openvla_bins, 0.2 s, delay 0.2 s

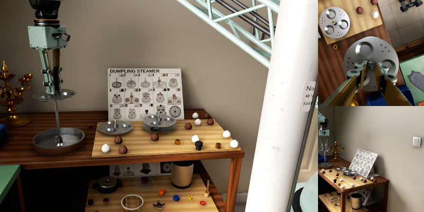R -428 -75 1062, -3 95 32, -33 30 -90, 23. Camera 546, 3 -95 -32

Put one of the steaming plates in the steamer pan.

128 136 131 128 128 128 21
